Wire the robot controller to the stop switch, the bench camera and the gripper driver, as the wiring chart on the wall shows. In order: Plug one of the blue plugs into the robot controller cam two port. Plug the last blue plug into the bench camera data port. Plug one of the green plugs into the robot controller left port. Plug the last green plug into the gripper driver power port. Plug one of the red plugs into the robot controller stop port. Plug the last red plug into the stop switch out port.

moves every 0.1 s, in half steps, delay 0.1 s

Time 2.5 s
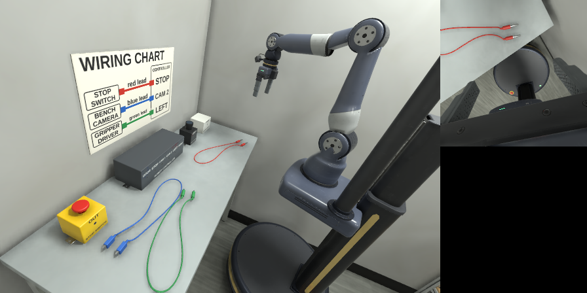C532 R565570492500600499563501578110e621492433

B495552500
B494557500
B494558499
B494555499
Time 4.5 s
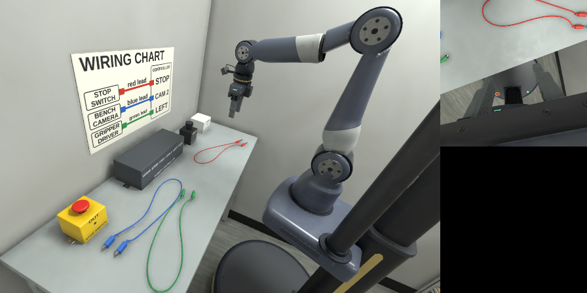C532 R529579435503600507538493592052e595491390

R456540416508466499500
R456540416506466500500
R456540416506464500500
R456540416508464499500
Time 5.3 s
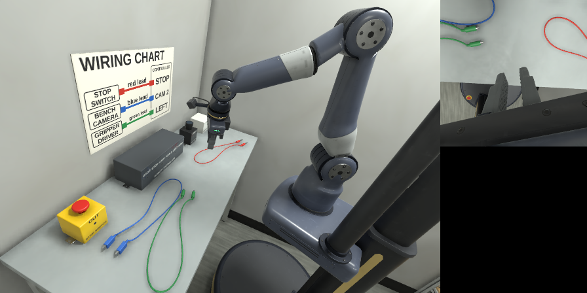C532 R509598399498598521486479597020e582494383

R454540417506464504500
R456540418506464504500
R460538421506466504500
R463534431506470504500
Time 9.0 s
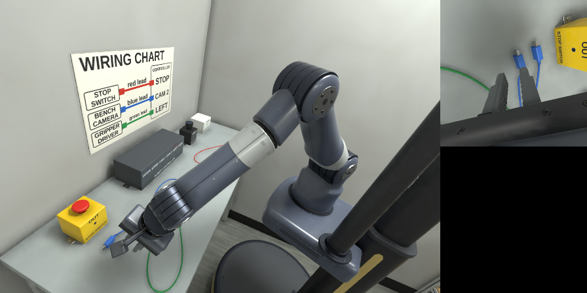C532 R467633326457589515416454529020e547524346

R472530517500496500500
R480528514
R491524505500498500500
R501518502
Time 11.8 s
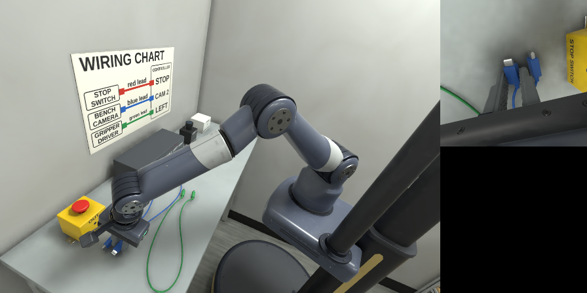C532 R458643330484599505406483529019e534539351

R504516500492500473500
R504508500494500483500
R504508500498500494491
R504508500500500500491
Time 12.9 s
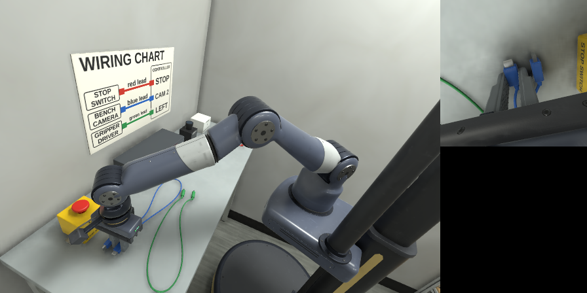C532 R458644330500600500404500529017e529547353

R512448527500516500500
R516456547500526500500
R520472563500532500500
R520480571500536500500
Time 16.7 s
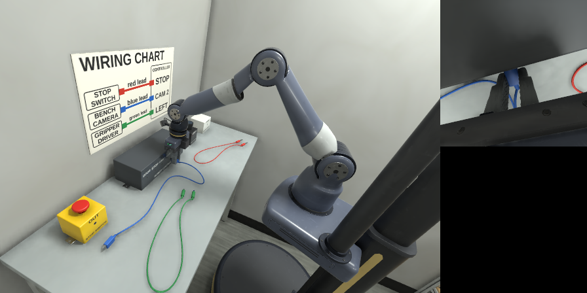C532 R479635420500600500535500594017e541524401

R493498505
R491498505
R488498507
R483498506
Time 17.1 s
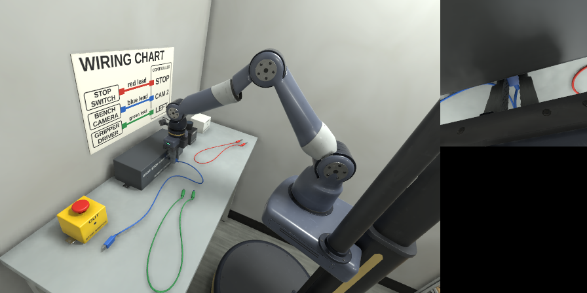C532 R477635421500600500535500594017e540525401

R481498507
R482498509
R488498507
hold
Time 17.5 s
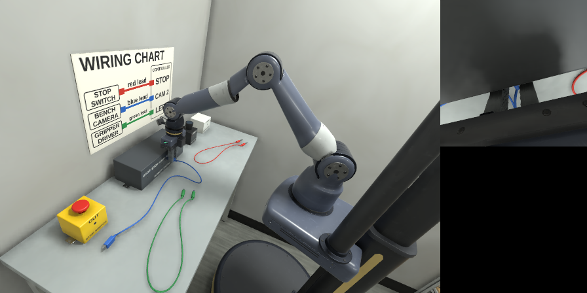C532 R475635422502600499535500594017e539527402

R493498505
R501498502
R504498500
R506498500
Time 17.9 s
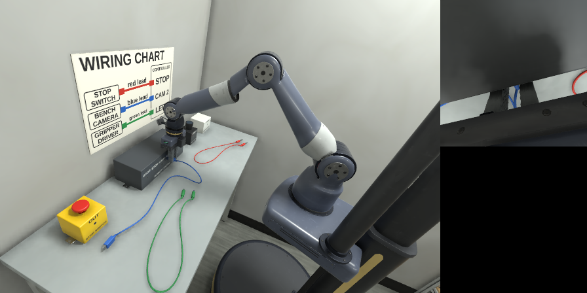C532 R475635422501600499535500594017e539526402

hold
hold
R504498500500500500515
R503498501500500500513
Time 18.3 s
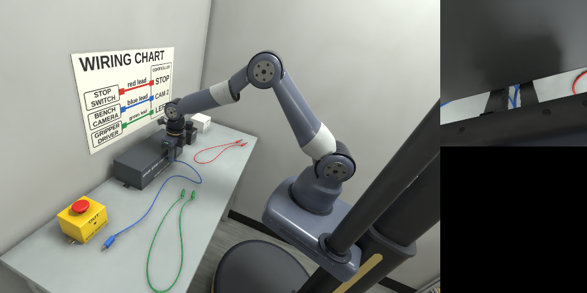C532 R475635422500600500535500594017e540526402

hold
R502496499
R502484499
R502472499
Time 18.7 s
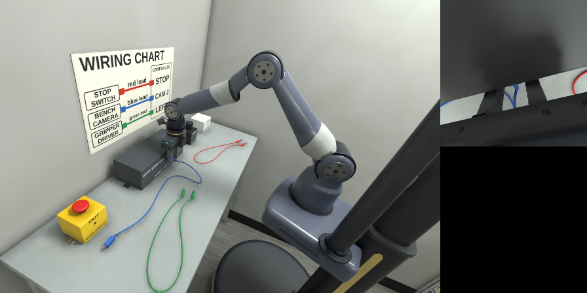C532 R475635422500600500535500594030e540526402

R501466491502494499500
R500468477504488499491
R495478457506480498500
R491492443507472497500
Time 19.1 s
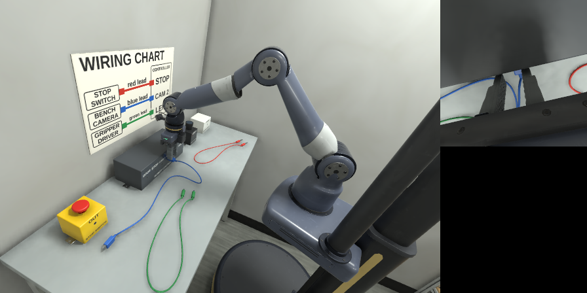C532 R474628418500600502529498596021e542523399

R488500434510466498500
R489500431510466498500
R490500429508466499500
R489500431509466501500
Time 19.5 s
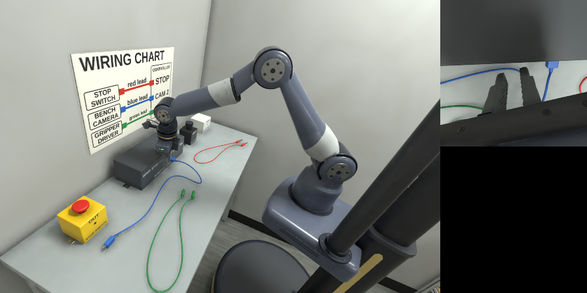C532 R471628404501600509505491599021e540522391

R489500431510466503500
R489502431510466503500
R489502431509464501500
R489500431510464503500
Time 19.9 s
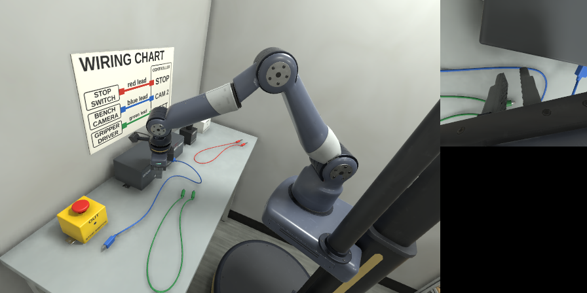C532 R469629389497599516479484596021e540522381

R488500430510466505500
R488500430510466503500
R487502432508466503500
R487502432507466506500
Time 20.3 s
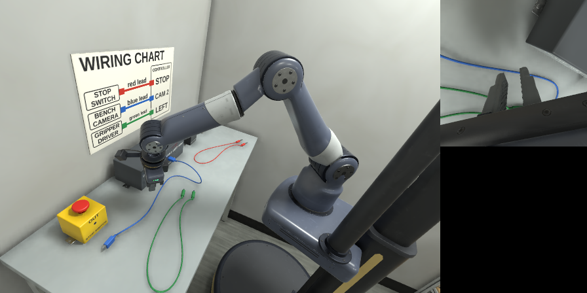C532 R465629373490597522455476586021e539523371

R489500431507466506500
R489500431507466508500
R489500431507466508500
R488502430507466508500
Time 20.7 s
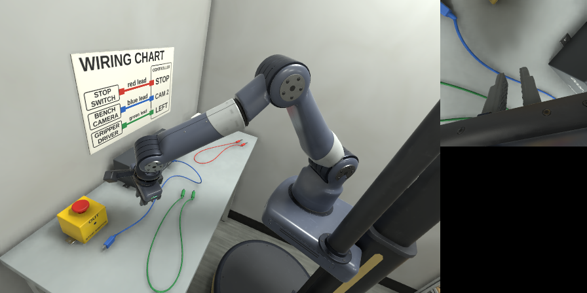C532 R462630358479595523436469570021e540524363

R487502430507466508500
R489502431505466509500
R487500432504466509500
R487500432505464509500
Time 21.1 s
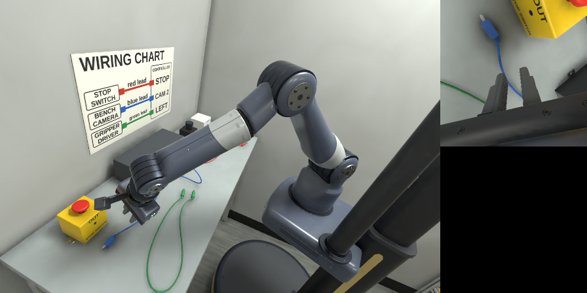C532 R459631343468592521422462550021e541526355

R489502436505468507500
R491504441503472507500
R495508459500480506500
R498510477500488504500
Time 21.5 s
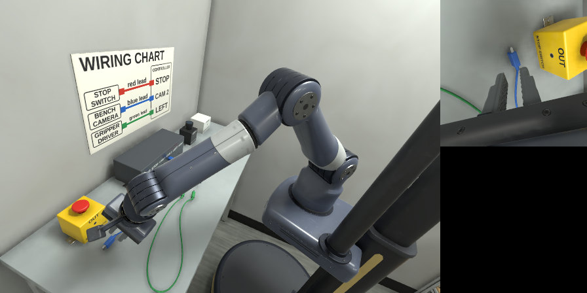C532 R456632329459590516416456530021e542528349

R499506492
R501502497500498500500
hold
hold
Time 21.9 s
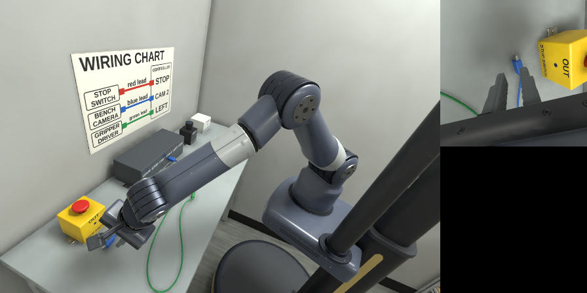C532 R456633327457589514415455527021e542529348

hold
hold
R501498504
hold
hold
R501498502
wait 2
R498506505
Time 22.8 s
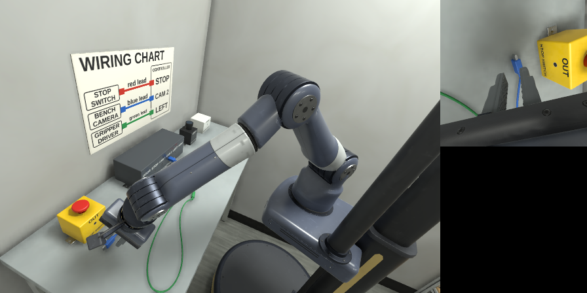C532 R456633328457589514415455527021e542529348

R491514510
R486524518
R482528522
R489528515
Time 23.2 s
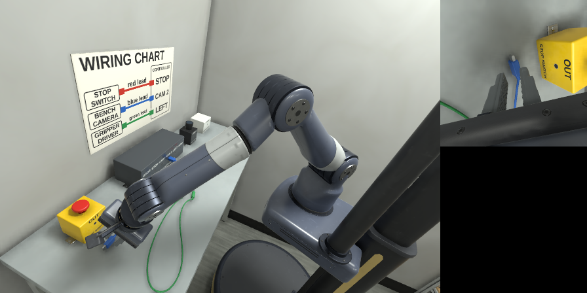C532 R453637330457589514415455527021e540532349

R496522506
R501518502
R501514502
R499506503
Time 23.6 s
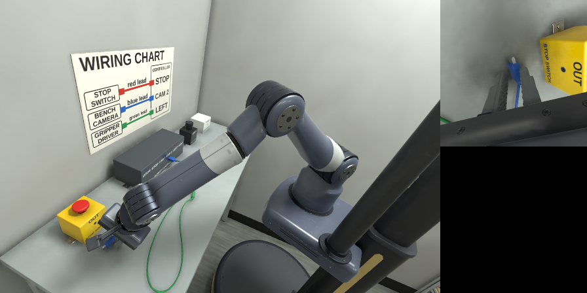C532 R452642332457589514415455527021e537536349

R495504504
R493504505
R495506504
R495506504
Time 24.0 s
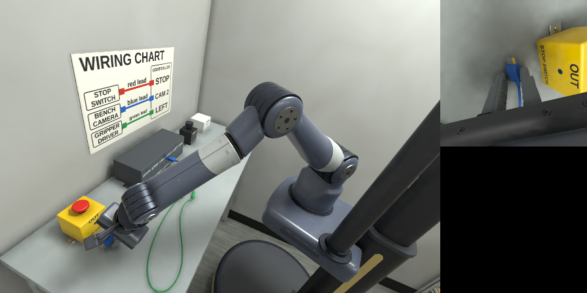C532 R450642332457589514415454527021e536536349

R495506504
R497506503
R499504503
hold
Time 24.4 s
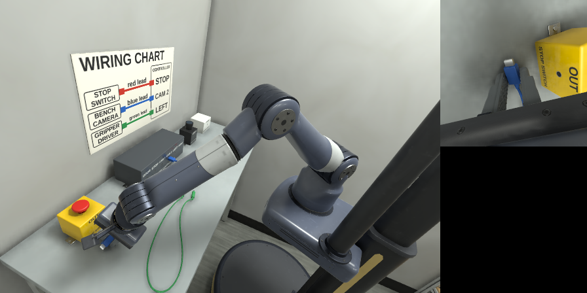C532 R449643333457589514415455527021e535538349

R498504501
hold
R498504501501500502494
hold
R499504503500500500493
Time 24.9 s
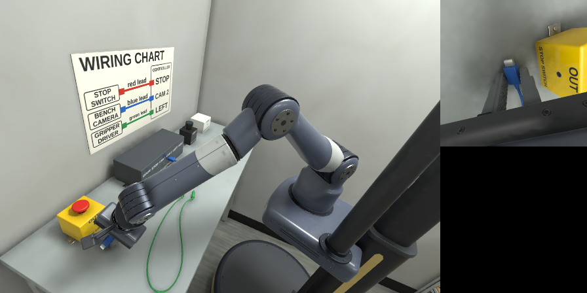C532 R449643333457589514415455527021e535538349

hold
hold
R501504502496500489500
R503506501492500478500
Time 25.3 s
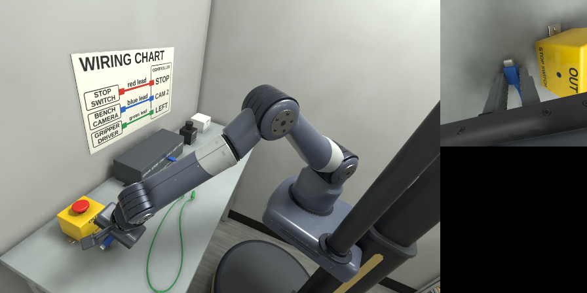C532 R449643333458589514415455527019e535538349

R504508500491500471500
R506510500491500469500
R508514499491500469500
R509518501491500469500
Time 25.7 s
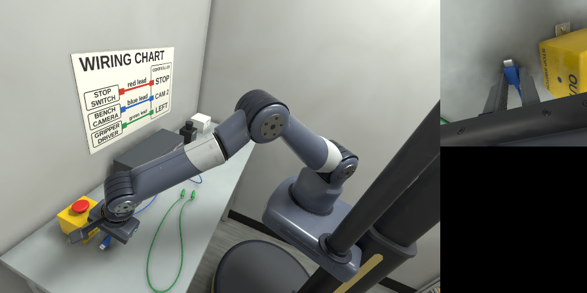C532 R449643332475597508408474529019e531543352

R511520500491500469500
R510518498491500469500
R510512498493500481500
R508510499497500493491
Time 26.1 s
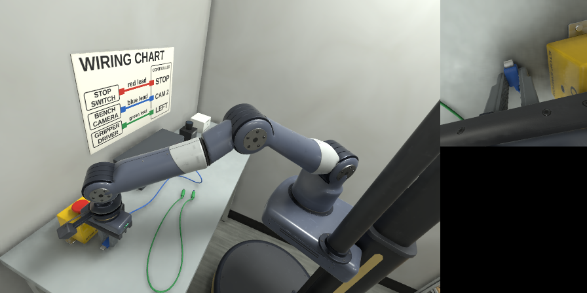C532 R450645332497600501405497530018e526554354

R508510499499500498491
R506510500499500498491
hold
hold
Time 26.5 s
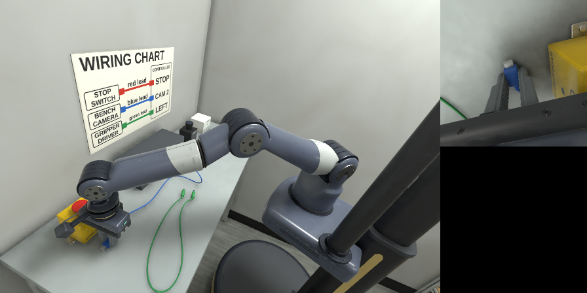C532 R450645332500600500405500530017e526556355

hold
R508498499
R509482501
R511460513500504500500
R516446530500510500500
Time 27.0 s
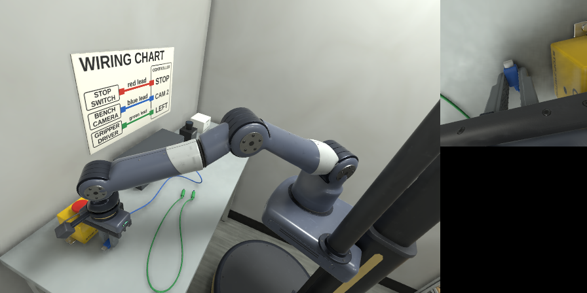C532 R451644332500600500405501530017e526554355

R526452557500520500500
R532462580500526500500
R535468594500530500500
R537474597500532500500
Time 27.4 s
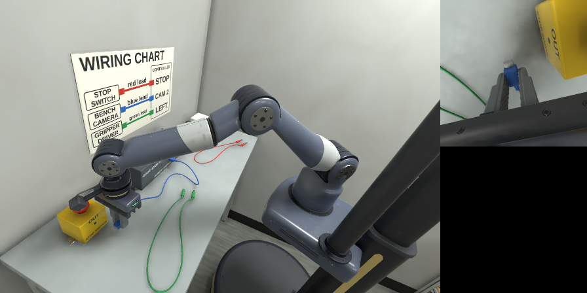C532 R455634343500600500409500542017e530540361

R537478599502532499500
R537480599502532499500
R537482599500532500500
R537486599500532500500
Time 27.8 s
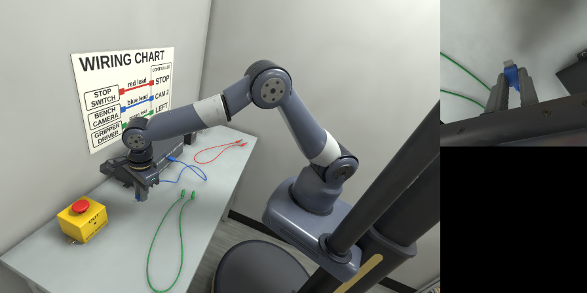C532 R463629365500600500422500563017e536528372

R537488599499532498500
R537490599499532498500
R538492601502532499500
R537494599502532499500
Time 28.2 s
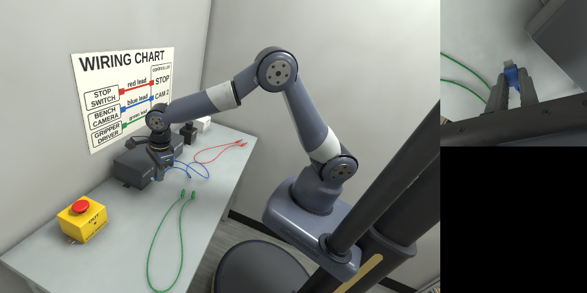C532 R471627387500600499440501580017e541521384

R537498597500532500500
R537498599500532500500
R537500599502532499500
R538502601502532499500
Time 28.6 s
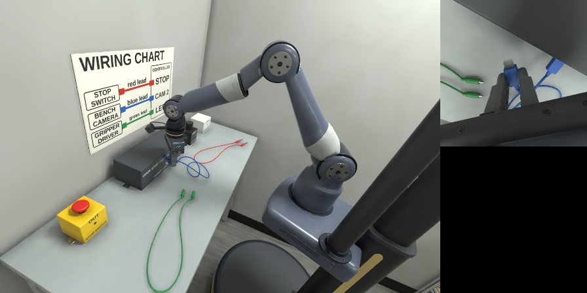C532 R479626408500600499461501592017e545518394

R537502599501532502500
R537502599500534500500
R537504599502532499500
R538508601502532499500
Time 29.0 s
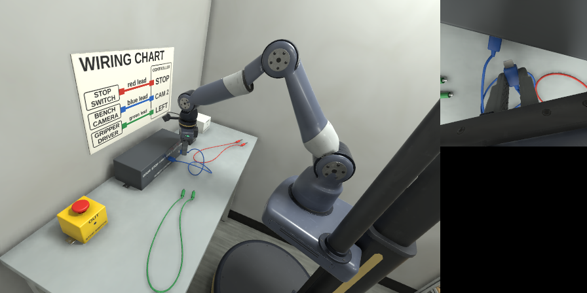C532 R487627430500600499485501599017e548517405

R537510599500532500500
R537512597500532500500
R537514597502532499500
R537514597503532501500
